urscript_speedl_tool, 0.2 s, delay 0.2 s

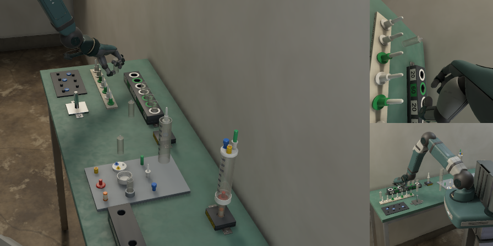R -192 894 1650, 51 85 -12, 46 -15 87, 13, tips 17 27 106, 17 67 108, 6 44 74. Base. Camera 980, 3 56 83, 100 -6 0

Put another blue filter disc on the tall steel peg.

speedl(in_tool([0.217, -0.039, -0.039, 0.22, 0.72, 0.52]), a=5)
rq_move(219)
set_thumb([0.000, 0.000, 0.000])
set_index([0.000, 0.000, 0.000])
set_middle([0.000, 0.000, 0.000])
set_base([0.000, 0.000, 0.00])
